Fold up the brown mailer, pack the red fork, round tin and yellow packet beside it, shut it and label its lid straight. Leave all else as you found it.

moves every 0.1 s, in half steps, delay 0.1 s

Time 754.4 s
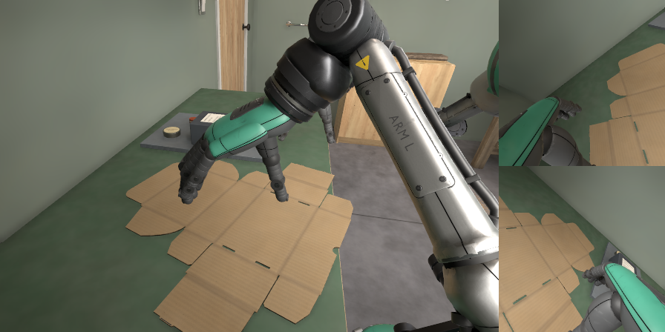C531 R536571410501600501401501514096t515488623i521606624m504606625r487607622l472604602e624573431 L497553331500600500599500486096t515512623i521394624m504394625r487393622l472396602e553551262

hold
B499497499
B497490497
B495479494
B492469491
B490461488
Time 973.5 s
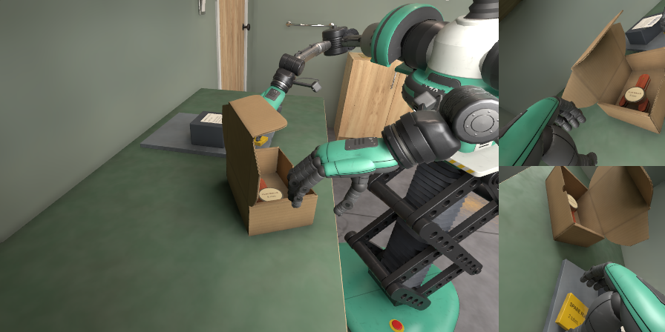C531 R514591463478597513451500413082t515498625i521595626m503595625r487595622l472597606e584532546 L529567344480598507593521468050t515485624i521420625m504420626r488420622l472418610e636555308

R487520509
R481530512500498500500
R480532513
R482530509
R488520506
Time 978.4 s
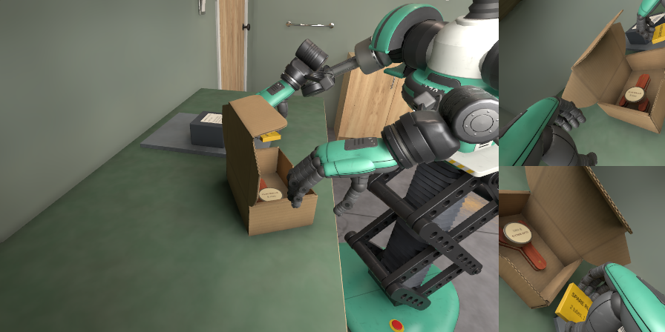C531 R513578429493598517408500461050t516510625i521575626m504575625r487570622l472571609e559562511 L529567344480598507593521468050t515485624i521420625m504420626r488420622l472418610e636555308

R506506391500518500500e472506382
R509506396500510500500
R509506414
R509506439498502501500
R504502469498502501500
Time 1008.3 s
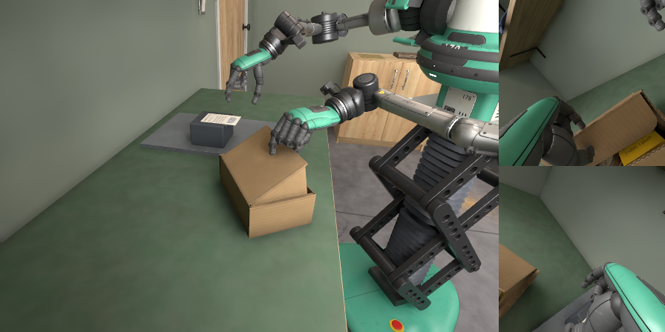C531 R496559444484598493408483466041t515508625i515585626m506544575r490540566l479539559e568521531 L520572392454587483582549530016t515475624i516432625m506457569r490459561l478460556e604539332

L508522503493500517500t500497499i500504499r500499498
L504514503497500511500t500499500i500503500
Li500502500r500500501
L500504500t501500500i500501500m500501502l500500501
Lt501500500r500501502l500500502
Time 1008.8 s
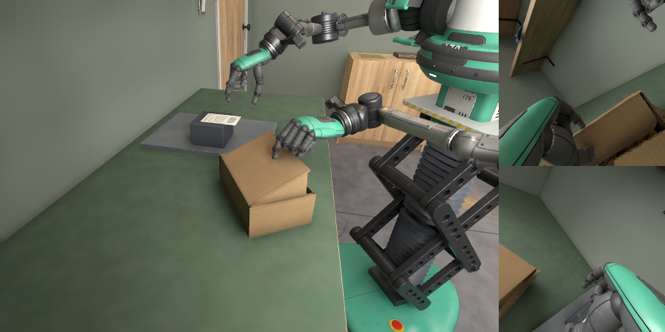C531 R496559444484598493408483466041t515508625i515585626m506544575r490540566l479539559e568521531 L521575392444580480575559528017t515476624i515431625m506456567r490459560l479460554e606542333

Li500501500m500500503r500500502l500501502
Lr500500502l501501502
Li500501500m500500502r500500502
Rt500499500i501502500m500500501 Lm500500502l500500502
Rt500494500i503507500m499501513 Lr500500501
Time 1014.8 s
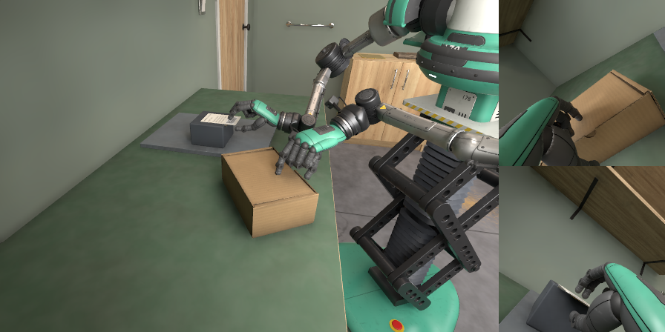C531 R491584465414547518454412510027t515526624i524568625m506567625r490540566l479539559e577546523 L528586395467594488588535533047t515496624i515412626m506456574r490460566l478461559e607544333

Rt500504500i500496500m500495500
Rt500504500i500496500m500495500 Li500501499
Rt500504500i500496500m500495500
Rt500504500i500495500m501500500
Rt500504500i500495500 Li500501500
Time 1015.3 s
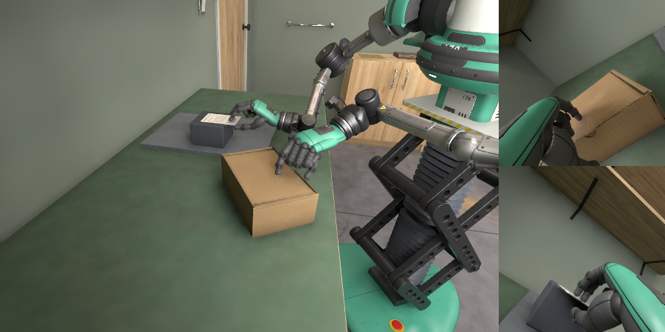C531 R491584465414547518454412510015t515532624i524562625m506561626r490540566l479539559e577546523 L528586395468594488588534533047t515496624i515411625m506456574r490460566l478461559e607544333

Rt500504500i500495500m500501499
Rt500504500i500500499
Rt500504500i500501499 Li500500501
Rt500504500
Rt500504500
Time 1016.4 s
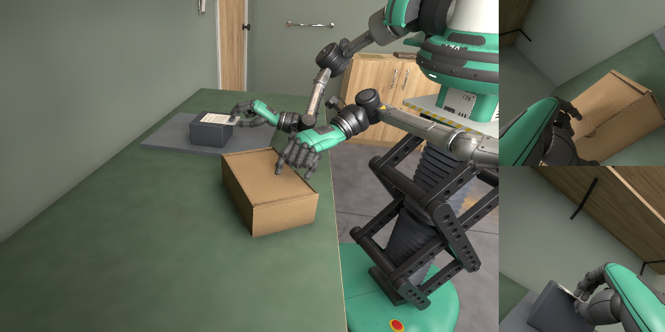C531 R491584465414547518454412510002t515544623i523561625m506561625r490540565l479539558e577546523 L528586395468594488588534533047t515496624i515411625m506456574r490460566l478461559e607544333

Rt500505498i500496499r500500497
Rt501506498i500495499m500495498r500500497l501501498
Rt501507498i499495499l501501498
Rt501507497m499494497r500501498l500501498 Li500500501
Rt501508497i499494498r500501498l500500498
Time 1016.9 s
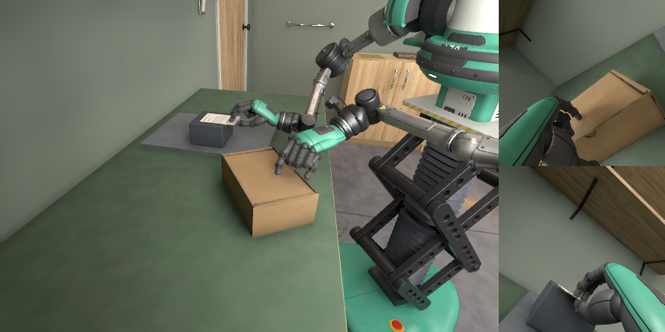C531 R491584465414547518454412510000t515545623i524560625m507561625r490540560l479540555e577546523 L528586395468594488588534533048t515496624i515411625m506456574r490460566l478461559e607544333

Rt501509496m499493497r500501498l500500498
Ri499493498r499501498l500501498
Rr499501498
Rl500501499
Rr500501498
Rl500500499
hold
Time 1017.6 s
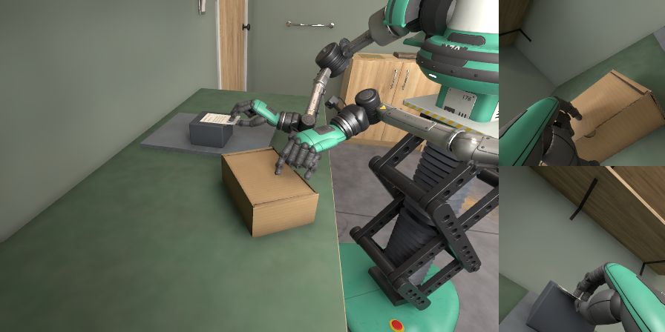C531 R491584465413547518454412510000t515546622i524559625m506560625r490542556l478542551e577546523 L528586395468594488588534533048t515496624i515411626m506456574r490460566l478461559e607544333

Li500500499
R500500500
R500494500
R500484500
R498472501
R498464501
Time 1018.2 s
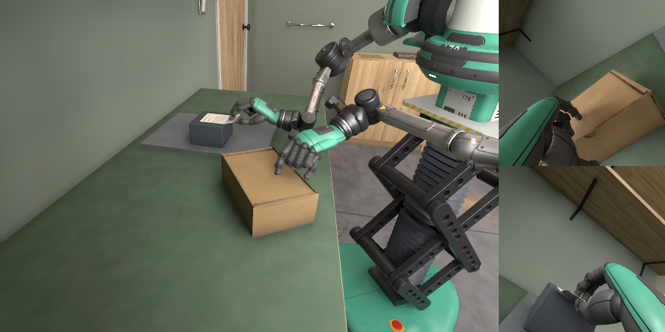C531 R491582465414547518454412510000t515546622i523558625m506559624r490543556l478542551e577545524 L528586395468594488588534533048t515496624i515411625m506456574r490460566l478461559e607544333

R498456501 Li501500501
R498456501 L502496499
R496458502 L504482491
R496458500t501507498i499494498m500496499 L505464479
R496458500501498502500 L508448464500502500500i499500500e511468465
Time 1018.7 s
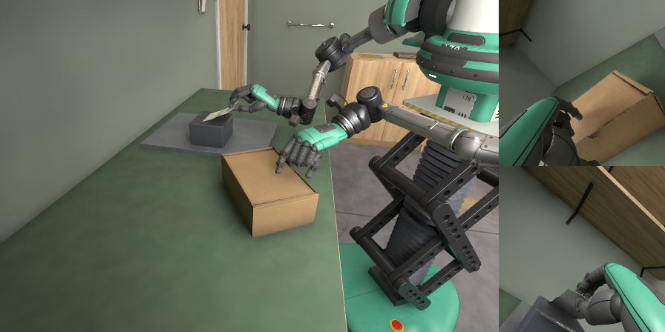C531 R490571466414547518454412510000t515547622i523558625m506558624r490543556l478542551e577542527 L528583394468594489588534533048t515496624i516411626m506456574r490460566l478461559e608544332

R498458496 L511442451497504499500
R502462487500496500500 L507448449495512498500
R509472475500494500500e491490500 L503462453491522496500
R518484452500490500500t501508497i499493497m500495498 L494478463487534496500
R526492432500484500500 L486490473482542496500
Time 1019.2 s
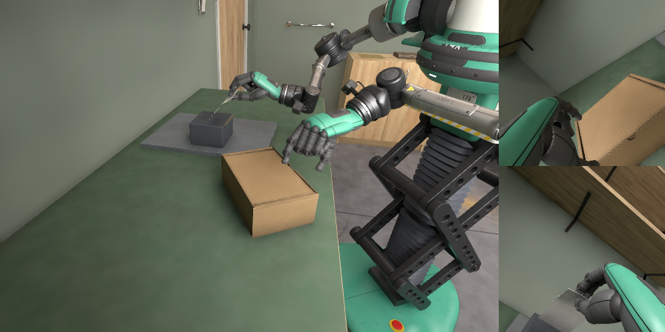C531 R491562462413547515454412508000t515547623i523558625m506558625r490543556l478542551e576538529 L530571382468594487592534520048t515496624i515410626m506456574r490460566l478461559e613534321

R533498422500480500500 L484500479481548494500
R534500419500480500500 L484502479481550494500
R535500416498480501500e488520468 L484502479481550494500e520458474
R535502416498480501500e487518466 L483502480481550494500e512458480
R533500417501480502500e489518465 L483502480481550494500e508460485
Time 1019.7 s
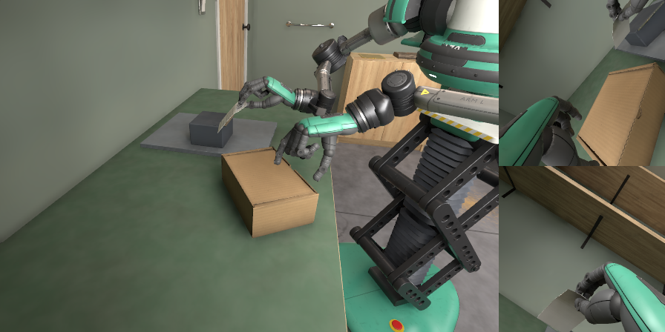C531 R499562440412547499453412501000t515547623i524558625m506558625r490543556l478542551e574543522 L525571376467593485592529473048t515496624i515410626m506456574r490460566l478461559e620525313

R533500417500480500500e490520464 L483502480479550495500e502460487
R533500417500480500500e489518463 L483502480479550495500
R533502417500478500500e491518462 L484502479481550494500
R533500417500478500500e490516460 L484500479481550494500
R533500417500480500500e489516458 L483502480481550494500
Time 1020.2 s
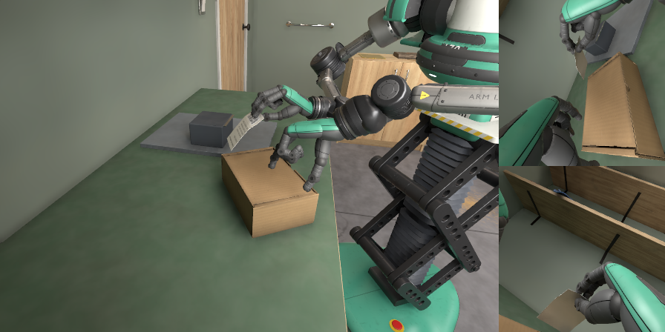C531 R508562417413547483454412492000t515547623i524558625m506558625r490543556l478542551e571548512 L521572371464592483571515431048t515496624i515410626m506456574r490460566l478461559e619514310

R532498418500480500500e490514455 L483502480482548496500
R530500423500482500500e492512459 L484500482482544496500
R526500437500484500500e493508465 L488500486485538497500
R519500454500488500500 L492500493489530497500
R510500477 L498500496495516498500
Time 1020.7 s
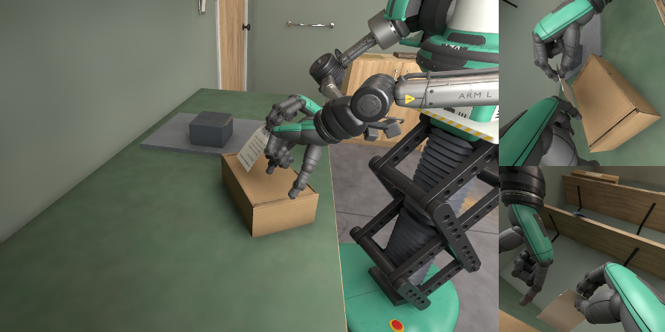C531 R516562397417547470456412484000t515547623i524558625m506558625r490543556l478542551e568552501 L517572366461591484539500408048t515496624i515410626m506456574r490460566l478461559e614507312

R505500493 L500498500
hold
hold
R494504497500502500500 Lt500498500i500501500
R489510492503504501500 Lt500492500i500507500
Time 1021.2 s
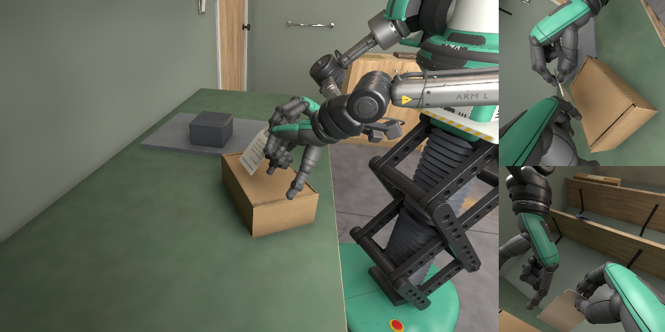C531 R517563395417547469456412484000t515547623i524558625m506558625r490543556l478542551e568552499 L516572366461591484535499406048t515496624i515411626m506456574r490460566l478461559e613507312

R491518491503504501500 Lt500488500i500511500
R495522494 L500500500t500489500i500510500
R502524499500502500500 Lt500490500i500511500
R508522503 Lt500491500i500505500
R512522505 Li500506500
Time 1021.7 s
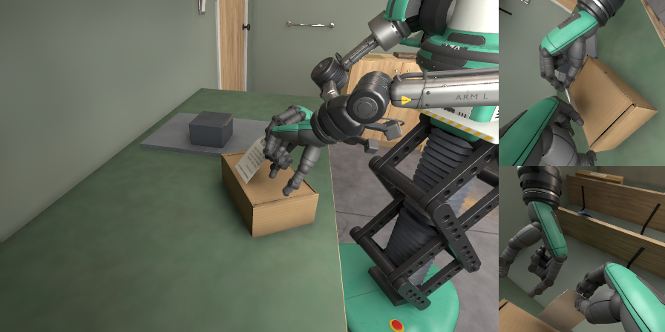C531 R515567393416547472456412484000t515547623i524558625m506558625r490543556l478542551e569554496 L516572366461591484535499406028t515483624i515423626m506456574r490460566l478461559e613507312

R512522505 Lt500497500i500505500
R512524505 Lt501500500i500503500
R513524504 L497500504t501494499i501508499m500500499r500500499
R512524505e503502501 L486504516t500499500i500501500m500500501r500499500
R511524503 L472508533m500500501
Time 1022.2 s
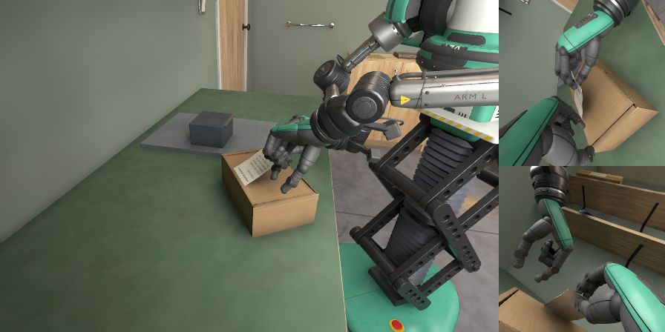C531 R519574395416547472456412484000t515547623i524558625m506558625r490543556l478542551e572556496 L516572366461591484535499406015t515474624i516433625m506457574r490460566l478461559e613507312

R507524505 L459510551
R506526503 L450512564
R505520502 L455514569r500501500
R504512503 L466514565
R503506501 L477514555e463500537
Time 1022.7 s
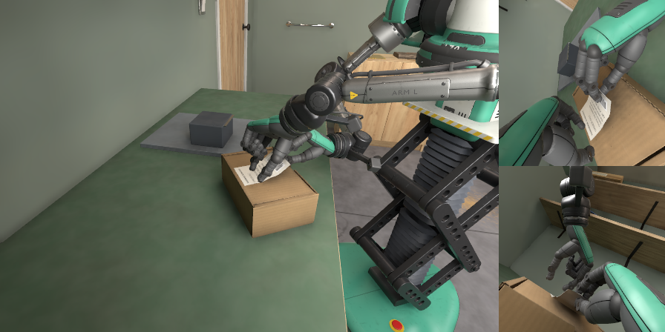C531 R520580395416547472456412484000t515547623i524558625m506558625r490543556l478542551e573557496 L505575381461591484535499406017t515476624i515431626m506457575r490460566l478461559e601510322

L485516544
L492518527
L498520514
L500518504500500500500
L501514502
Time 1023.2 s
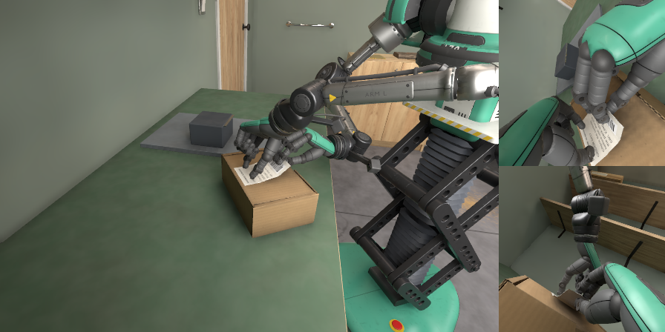C531 R520581395416547472456412484000t515547623i524558625m506558625r490543556l478542551e573558496 L502580390461591484535499406017t515476624i515431626m506457575r490460566l478461559e594511329

L502510499
hold
Li500499500
hold
Rt501506498i499494498m500496498
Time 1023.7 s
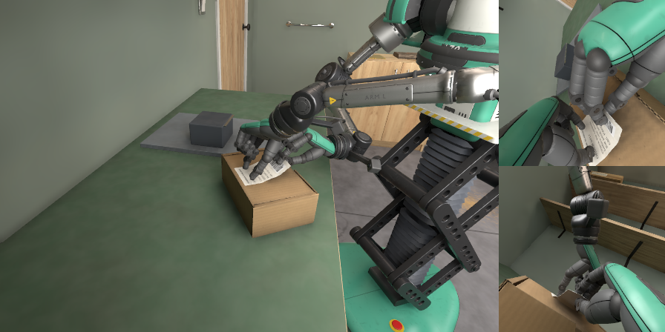C531 R521581395416547472456412484000t515547623i524557625m506558625r490543556l478542551e573558496 L502581390460590484535499406017t515476624i515431625m506457575r490460566l478461559e594512329

Rt500502499i499498499m500499499
Rt500499500i500501500m500501500 Lt501500500
Rt500499500i500502500m500501500
Rt500498500i500502500m500502500 Li501498500
Rt500497500i500503500m500503500
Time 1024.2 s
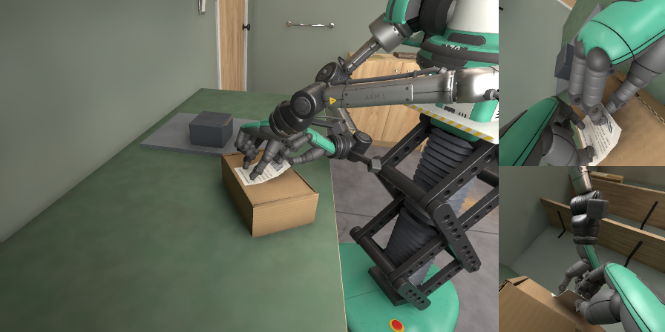C531 R521581395416547472456412484000t515546623i524559625m506559625r490543556l478542551e573558496 L502581390460590484535499406017t515476624i515431625m506457575r490460566l478461559e594512329

Rt500491500i500506500m500506500r500499501l500499501
Rt500486501m500504500r500497503
Rt500485501i500502500m500501500r500498506l501498505
Rt500487501i500499500l501499504 Lt500499500
Rt500491501i500498501r500500503l501498504 Lt501494499i501504500m500500498r500499499
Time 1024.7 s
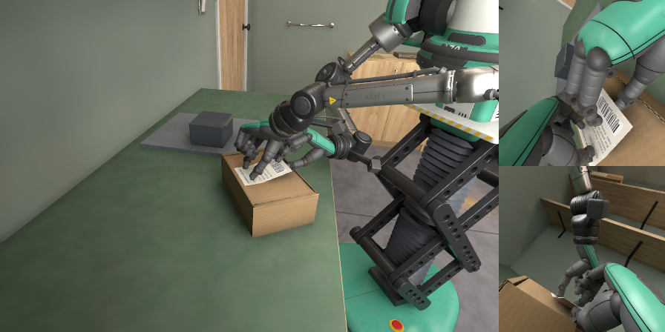C531 R521581395416547472456412484018t515532624i524565625m506564625r490540559l478540553e573558496 L502581390460590484536499407017t515475624i515431625m506457575r490460566l478461559e594512329

Rr500500502l501500504 Lt501488497i501510498m500500497r500500497l501500497
Rr500500502 Lt501487497i501512497m500500497
Rt500495501r500500502l500500502 Lt500506501i500498501m500500501r500500501l500500501
Rr500500502l500500501 Lt499511502i499493502r500500502l500500502
R505502502t499496502r500500502l500500501 Lt499512503i499490503
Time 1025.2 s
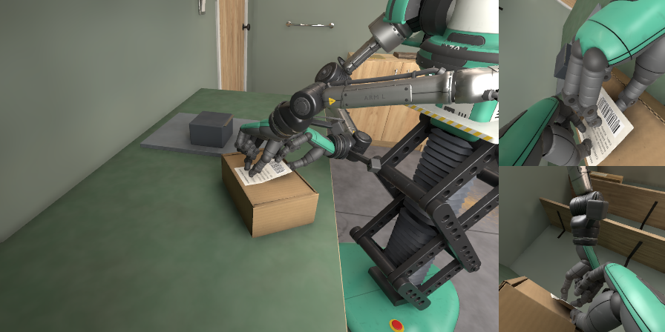C531 R520580395416547472456412484020t515528624i524563626m506564625r490540564l479539559e573558496 L502581390461591484535499406003t516465622i516438623m506457572r490460564l479461557e594512330

R511502503 Lt500508501i499490502r500500501l500500501
R517502507t500497501r500500501 Lt500505501i499490502
R523502509 Li499490501
R525500509t500497500
R524498512t500497500 Lt501498500i500493501
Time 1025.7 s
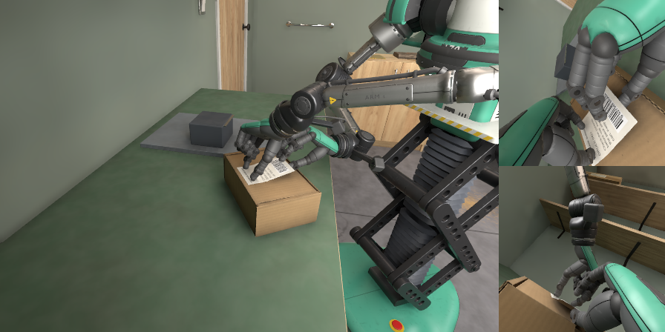C531 R523580397416547472456411484019t515529625i524563626m506564625r490540566l479539560e574558497 L502581390461591484535499406021t514479625i515430625m506456574r490460566l478461559e594512329

R525496521501500497500t500498500
R521492532502498495500t500499500 Lt501497500i500497501
R502488546502494486500t500502500e496472556 Lt501497499i500498500
R485484558500490475500t500503500e490452575 Li501499500
R468480564501486463500e488434590 Li501500500
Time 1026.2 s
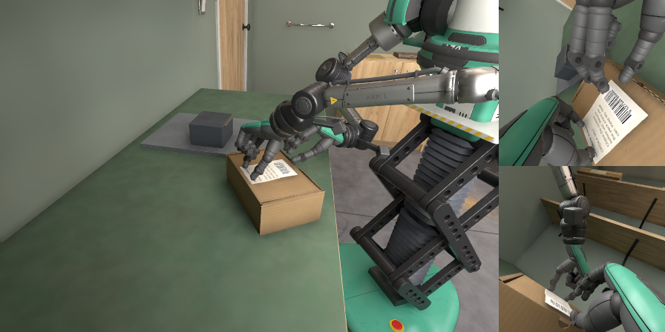C531 R527578405421553470450415482020t515528625i524563626m506564625r490540566l479539560e575556505 L502580390460591484535499406020t515476624i514427626m506456574r490460566l478461559e594512329

R458480563503482453500e489420591 Li501501501
R448484547503482446500e485416575
R439490530502482443500e480422549 Lt500501500i501501500
R429502508500484444500e470438516 Li500501500
R423512491500488444500 Li500502500
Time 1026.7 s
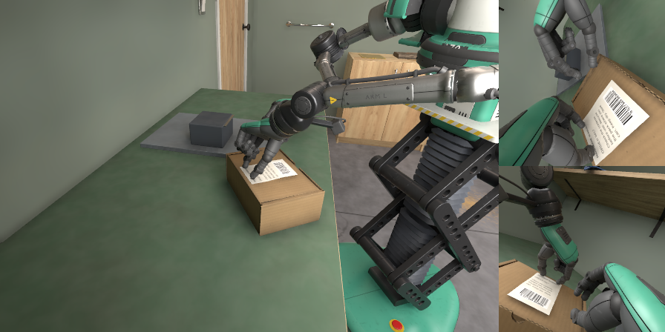C531 R517576417452579462424441472019t515530625i524563626m506564625r490540566l479539560e571536525 L502580390460590485535500406018t515475624i515428626m506456574r490460566l478461559e594512329

R424516481499490446500
R434518478498492454500 Li501502500
R456520485499494469500 Li501503500
R476522492500498482500
R490522498500500491500 Li501503499
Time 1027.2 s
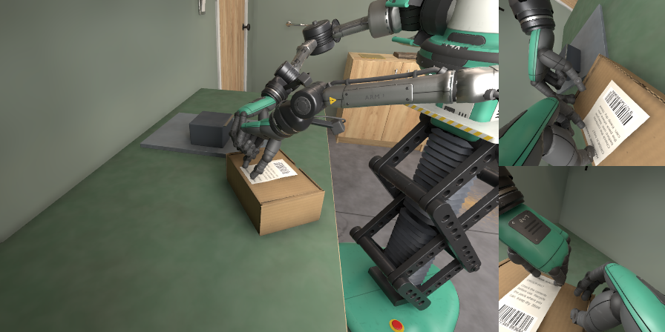C531 R502580413492590458409476465018t515530625i524563626m506564625r490540566l479539560e561527519 L502580390460591485535500406018t515476624i515429626m506456574r490460566l478461559e594512329

R496518497 Li501504499
hold
Rt500501500
R499514498
Rt500500499
Li501504499
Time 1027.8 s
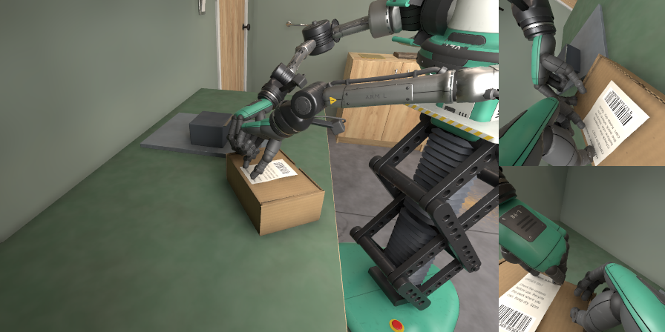C531 R500582413496591458409479465017t516532624i524563626m506564625r490540566l479539560e560527517 L502581390460590485535500406018t515476624i515430625m506456574r490460566l478461559e594512330

L505508497
Rt498499501 L513508500500500500500i501504500
Rt498499501 L522506504502500499500t500500501
L528506506
Rt498498501 L530506509
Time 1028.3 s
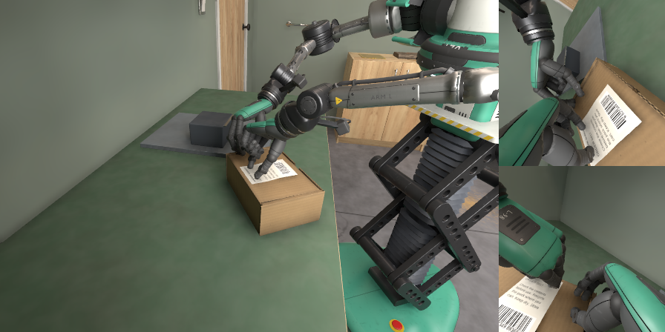C531 R500582413496591458409479465017t516531624i524563626m506564625r490540566l479539560e560527517 L505581391460590485535500406016t514476624i515433625m506456574r490460566l478461559e595512328

L532506513502500499500
L532506515t502500500i501499500
L533506512i500498500
Rt498498500 L533506512
Rt498497500 L532504513t503500500i500498500
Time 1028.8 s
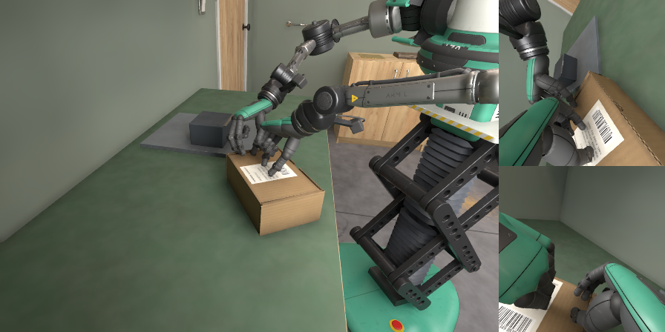C531 R500582413496591458409479465017t516531624i524563626m506564625r490540566l479539560e560527517 L514581394460590486535501407016t514476625i516433625m506456574r490460566l478461559e598511325

L532504513
Rt497497501 L532504513i499499500
L531504511t503500500
L528504510
L523504510
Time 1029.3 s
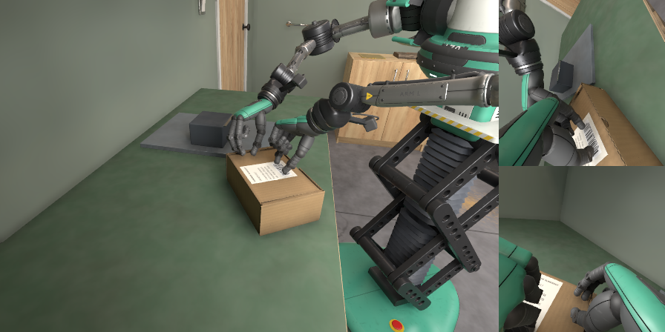C531 R500582412496591458409479465017t515531624i524563626m506564625r490540566l479539560e560527517 L522581398460590486535501407017t514475624i515431625m506456574r490460566l478461559e601512322

L517504507
L508504503t503500500
hold
hold
L502506499499500498500t504501500
Rt497496501 L503508501
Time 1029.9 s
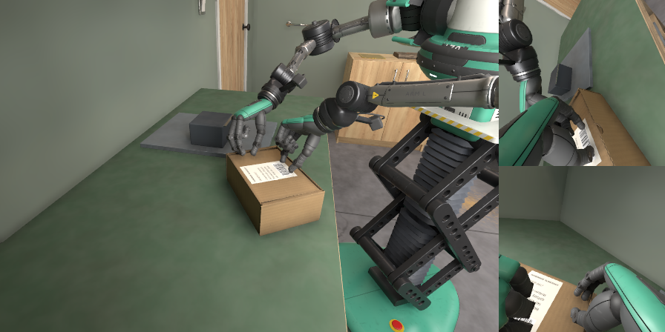C531 R500582412496591458409479465017t515531624i524563626m506564625r490540566l479539560e560527517 L525582399460590486535501407017t514476624i515431625m506456574r490460566l478461559e602512321

L503508501499500498500
Rt497496500 L502508499499500498500t504500500
L499506498
L493506495
L484506490
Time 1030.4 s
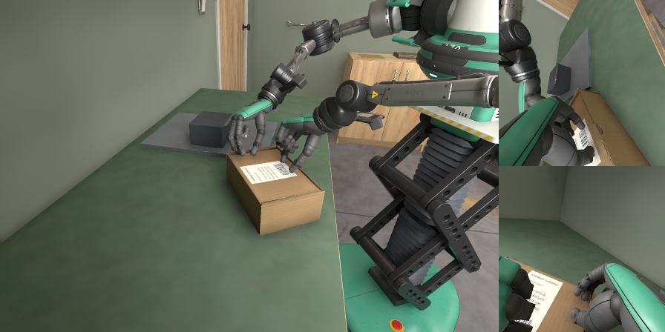C531 R500582412496591458409479465017t515531624i524563626m506564625r490540566l479539560e560527517 L525582399460590485535500406018t515476624i515431625m506456574r490460566l478461559e602512321

L476508488t503500501
L469508484t501500501
Rt497495501 L467508484
L465508480t499501501
L465508480
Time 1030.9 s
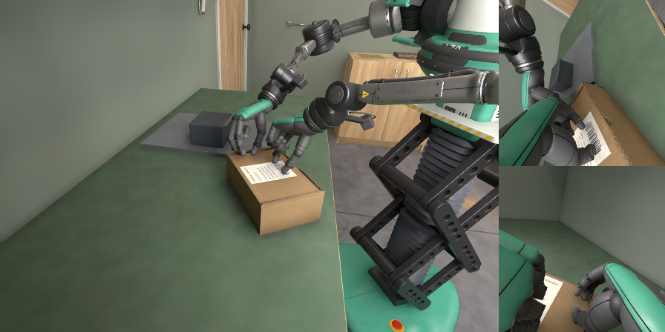C531 R500582412495590458409479465017t515531624i524563626m506564625r490540566l479539560e560527517 L519581397461591484535499406016t518474624i515431625m506456574r490460566l478461559e600511323

L464508483t498503501
Rt497494502 L464508483
L466506482t498503500
Rt497493502 L466506482
L467506484
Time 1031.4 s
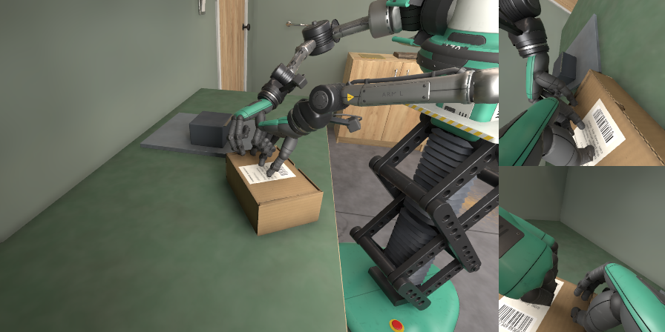C531 R500582412495590458409479465016t515532624i524563626m506564625r490540566l479539560e560527517 L511581394461591484535499406016t516475625i515431625m506456574r490460566l478461559e597511326

L467506484t499502500
Rt497492501 L472506485
L478506489t500501500
L484506490
hold
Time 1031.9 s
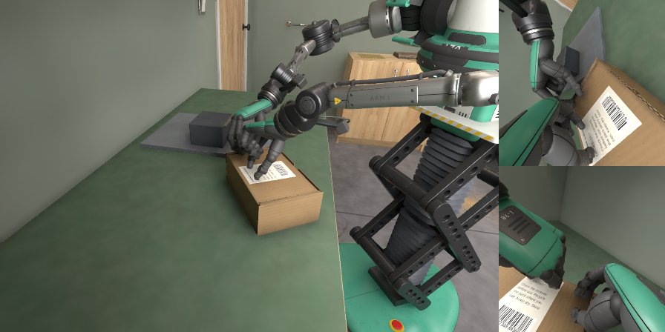C531 R500582412495590458409479465017t515531624i524563626m506564625r490540566l479539560e560527517 L504581391461591485535500406018t514477624i515431625m506456574r490460566l478461559e595513328

Rt497492501 Li500499501
Lt501500500
Rt498491501
R502506504t498485501i500506500m500505501 L500500496t500505500i500491500
R503494505t498478500i500511500m500511501 L502488495t500512500i500484500
R503478510503498501500t498471499i500516500m500515501 L505470493502496499500t500514500i501479499
R504462521504496503500t499472497i500516500m500516500e501470520 L515456485504488498500t500509500i500490500
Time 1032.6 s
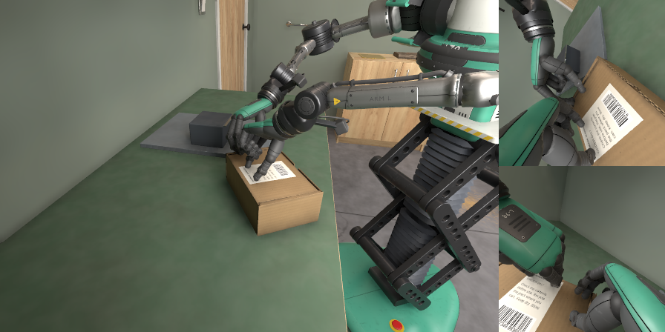C531 R500582413496591458409479465025t515526625i524566626m506566625r490540566l479539560e560527518 L504580390461591485535500406023t515480624i515427626m506456574r490460566l478461559e596513328

R504452538508494503500t501492499 L528456472508478498500i500499500
R502454560513490504500t501505500m500505499 L539462457514466497500
R499458575519486506500t501510501 L545472447520456494500i500503500e557480450
R500462586521484505500t501507501 L549478443523452492500
R499462589522482504500 L552480439523448492500
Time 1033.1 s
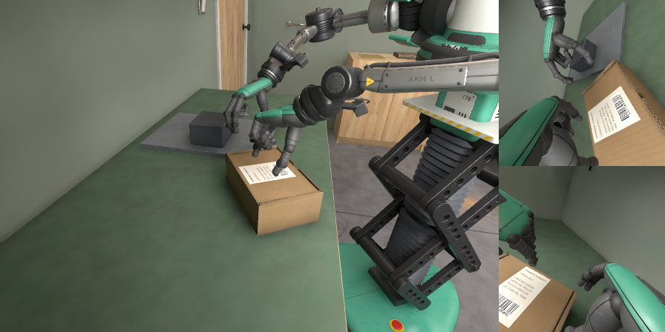C531 R500571425495594467412480457063t514506624i524584626m506584625r490540566l479539560e563516527 L511570381466593486557508418041t515491624i515415626m506456574r490460566l478461559e605507318

R501466588523482506500 L553480438523448492500
R500470574519484506500 L553480438523448492500
R499476559515488503500 L552480439523448492500
R499484537510492502500 L551480437523448492500
R499492516 L551482437520448492500
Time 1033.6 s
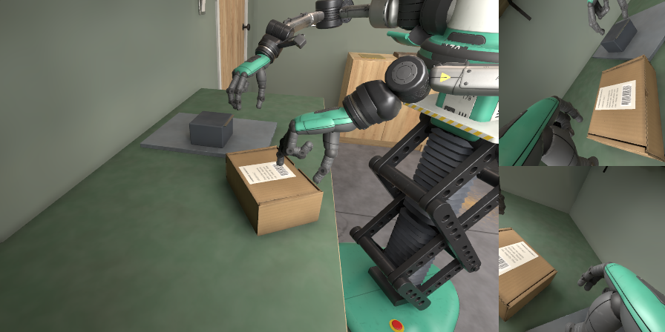C531 R501562446494598483420485442060t515509625i524584626m506584625r490540566l479539560e572508537 L526565365477597493588517455040t515491624i515416625m506456574r490460566l478461559e625508307

L552482439520448492500
L550482440521450493500
L545482447520456494500
L535488459515466494500
L523492475509478495500
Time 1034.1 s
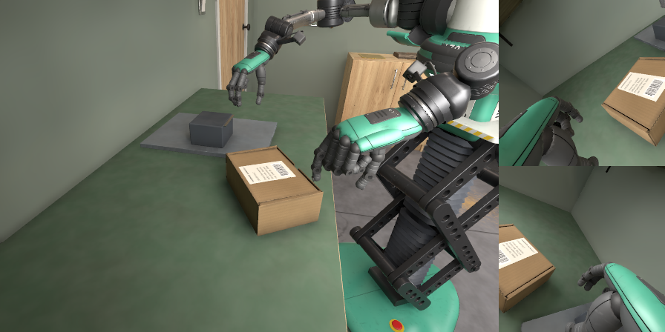C531 R500561449494599484421486440060t515509625i524584626m506584625r490540566l479539560e573508538 L539560349484599504599516502040t515491624i515416625m506456574r490460566l478461559e643507302

hold
hold
hold
R500500500 L500500500500500500500
hold
